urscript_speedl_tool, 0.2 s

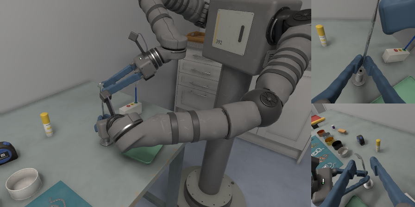R -146 273 574, -84 50 -24, -27 0 96, 36. L -166 389 561, -46 41 79, 87 0 50, 4. Camera 491, 1 49 87, 100 -3 0

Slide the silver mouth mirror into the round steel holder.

speedl(in_tool([-0.003, 0.000, 0.063, 0.00, 0.00, 0.00]), a=5) # right
rq_move(181) # right
speedl(in_tool([0.000, 0.000, 0.000, 0.00, 0.00, 0.00]), a=5) # left
rq_move(255) # left
